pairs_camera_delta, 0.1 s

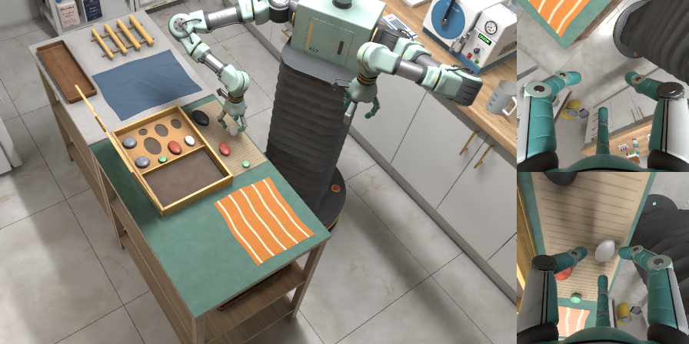R -100 -194 2040, -9 58 81, 96 -17 22, 54, tips 0 -35 147, 30 17 147, -30 18 147. L 311 -191 1636, -9 58 81, -43 -75 50, 73, tips 0 45 146, 39 -22 146, -39 -22 146. Base. Camera 1604, 9 -58 -81

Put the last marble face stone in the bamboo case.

R: position x=+11 y=+1 z=+8 rotation rx=-0.1 ry=+0.5 rz=+0.5 grip=-1 index index_x=+0 index_y=+0 index_z=+0 middle middle_x=+0 middle_y=+0 middle_z=+0 | L: position x=+0 y=+0 z=+0 grip=+1 thumb thumb_x=+0 thumb_y=+0 thumb_z=+0 index index_x=+0 index_y=+0 index_z=+0 middle middle_x=+0 middle_y=+0 middle_z=+0 | base forward=+0 left=+0 turn_left=+0.0
